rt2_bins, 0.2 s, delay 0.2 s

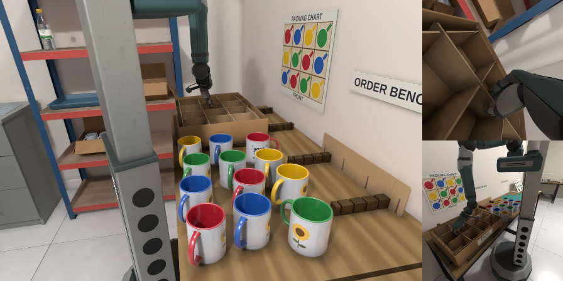R 388 379 84, 32 -5 -95, 33 94 7, 15, tips 15 32 124, 21 61 126, 5 61 125. Base. Camera -190 -738 442, 42 81 -41, 88 -47 -5

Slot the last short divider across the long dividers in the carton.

0 128 127 147 128 128 128 209 128 128 128 128 130 129 127 130 128 128 128 128
